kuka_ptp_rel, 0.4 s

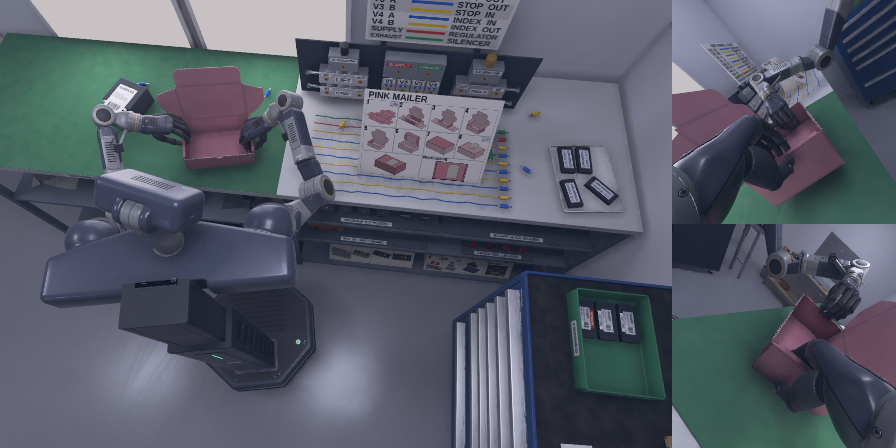R joints 26 55 -41 61 83 -99 -79, 528 -117 871, -2 20 -98, -17 96 20, 3, tips 17 43 120, 22 61 124, 4 60 123, -12 59 121, -27 61 109. L joints 20 49 -16 73 78 -105 -64, 522 110 951, 2 -39 -92, -2 92 -39, 9, tips 19 -41 120, 21 -65 125, 4 -65 124, -12 -63 120, -28 -67 108. Torso joints 520. Base. Camera -317 -346 2140, 38 -2 -92, -9 -100 -1

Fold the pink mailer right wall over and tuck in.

R: GRIP(0.0)
L: PTP_REL {A1 5.12, A2 -4.45, A3 6.46, A4 3.24, A5 2.95, A6 0.17, A7 16.55}
L: GRIP(41.2)
L: SET_thumb({thumb_x -4.6, thumb_y 20.8, thumb_z 5.0})
L: SET_index({index_x 0.0, index_y -8.0, index_z 0.5})
L: SET_middle({middle_x 0.0, middle_y -8.6, middle_z 1.5})
L: SET_ring({ring_x -1.1, ring_y -9.2, ring_z 0.4})
L: SET_little({little_x -0.1, little_y -8.0, little_z 0.6})
